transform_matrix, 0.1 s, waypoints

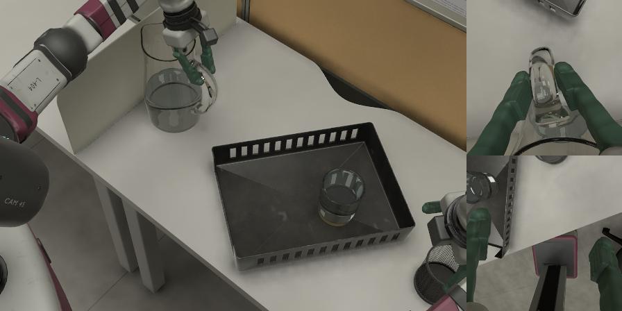R 610 -140 329, 15 18 -97, -34 -91 -22, 100. L 509 422 194, 14 -30 -95, -90 -43 0, 22. Camera 152 -334 1106, 28 49 -82, 88 -48 2
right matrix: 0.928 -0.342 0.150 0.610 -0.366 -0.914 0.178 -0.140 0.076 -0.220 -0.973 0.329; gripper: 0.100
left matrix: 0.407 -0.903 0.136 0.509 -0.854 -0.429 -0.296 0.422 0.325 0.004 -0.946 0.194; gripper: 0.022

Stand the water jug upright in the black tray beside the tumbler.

right matrix: 0.930 -0.337 0.147 0.610 -0.360 -0.916 0.180 -0.140 0.074 -0.220 -0.973 0.330
left matrix: 0.410 -0.901 0.142 0.508 -0.851 -0.434 -0.297 0.423 0.329 0.001 -0.944 0.195; gripper: 0.000
